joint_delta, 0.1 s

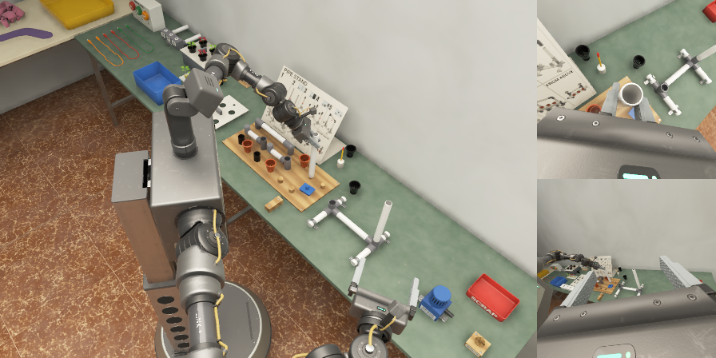R joints 48 97 -36 106 -11 49 -82, 479 -429 1411, 51 85 -11, 85 -52 -7, 110. L joints 66 73 -93 113 -24 -26 -85, 543 403 995, 64 -19 -74, -28 -96 1, 25. Torso joints 868. Base. Camera 149 -856 2294, 10 64 -76, 99 -15 0

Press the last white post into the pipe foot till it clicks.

R499499500498499501499500 L553492529540401485571475 B500500500
